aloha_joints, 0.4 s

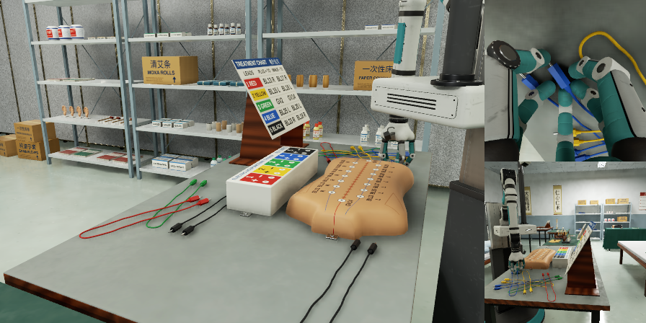R joints 12 42 133 0 5 9, 385 -68 16, -2 0 -100, 93 -37 -2, 29, tips 0 -40 146, 20 -7 147, 8 12 147, -8 11 147, -19 -7 146. Torso joints 767. Base. Camera -656 827 395, 91 -31 -27, -32 -95 -1
[0.210, 0.740, 2.328, 0.008, 0.091, 0.165, 0.19, 0.000, -0.040, 0.146, 0.020, -0.007, 0.147, 0.008, 0.012, 0.147, -0.008, 0.011, 0.147, -0.019, -0.007, 0.146, 0.767, 0.000, 0.000, 0.000]

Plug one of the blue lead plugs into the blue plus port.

[0.210, 0.710, 2.341, 0.007, 0.107, 0.166, 0.19, 0.000, -0.041, 0.146, 0.019, -0.006, 0.147, 0.008, 0.011, 0.147, -0.008, 0.011, 0.147, -0.019, -0.006, 0.147, 0.767, 0.000, 0.000, 0.000]
